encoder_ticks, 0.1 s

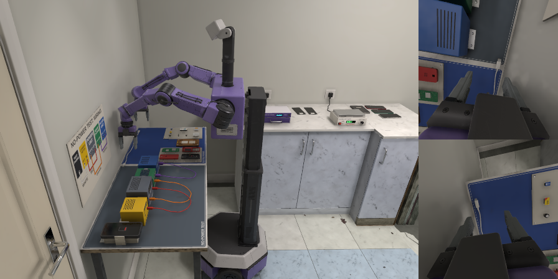R joints 111 20 27 58 -28 -73 123, 644 -319 115, 2 -17 -99, -100 -9 -1, 71. L joints 112 -9 24 56 -10 -76 150, 610 88 116, 0 18 -98, 100 8 1, 69. Torso joints 813. Base. Camera 32 1558 944, 7 -89 -46, -100 -7 0
3309,2271,2356,2709,1728,1213,3445,71,3326,1944,2317,2691,1931,1188,3753,69,813,0,0,2048

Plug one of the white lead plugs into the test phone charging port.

3208,2247,2360,2600,1732,1240,3398,75,3242,1933,2288,2623,1908,1228,3727,71,813,0,0,2048
